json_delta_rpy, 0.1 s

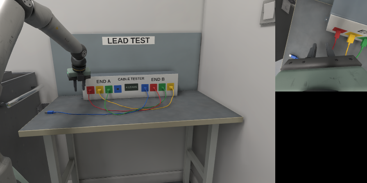R 578 390 98, 17 36 -92, 90 -43 0, 31. Camera 15 -432 334, 77 57 -27, 59 -81 -2

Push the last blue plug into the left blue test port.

{"arm": {"position": {"x": -10.4, "y": 1.4, "z": -2.5}, "rotation": {"roll": -0.1, "pitch": -0.2, "yaw": 4.2}}}
